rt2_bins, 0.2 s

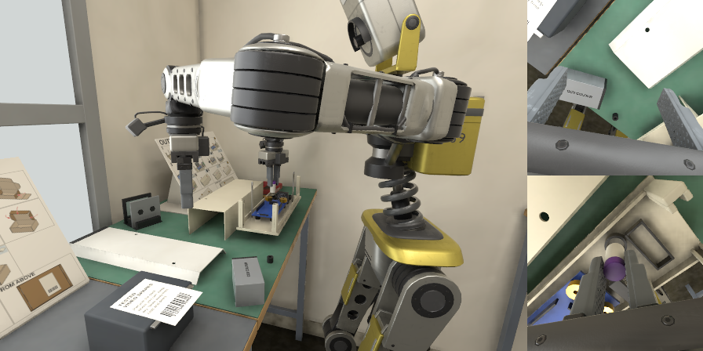R 324 -298 107, 0 0 -100, -67 -74 0, 20. L 469 181 203, 0 0 -100, 34 -94 0, 92. Base. Camera 271 694 368, 9 -97 -23, -100 -9 2

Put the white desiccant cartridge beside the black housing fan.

0 127 129 124 128 128 128 217 128 128 128 128 128 128 42 128 128 128
